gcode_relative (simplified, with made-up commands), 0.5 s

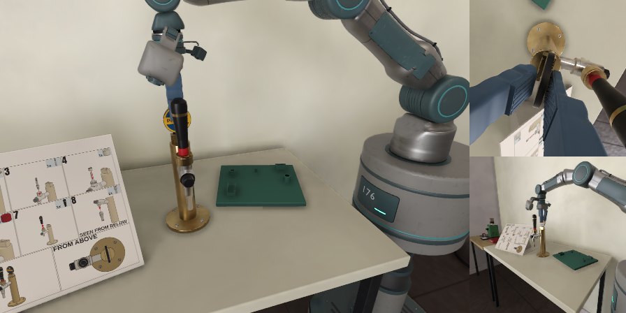R 722 -121 304, 0 1 -100, 8 100 1, 14. Base. Camera 823 519 497, -32 -84 -43, -93 36 -2

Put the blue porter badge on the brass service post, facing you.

G91 G1 X0.4 Y2.3 Z0.0
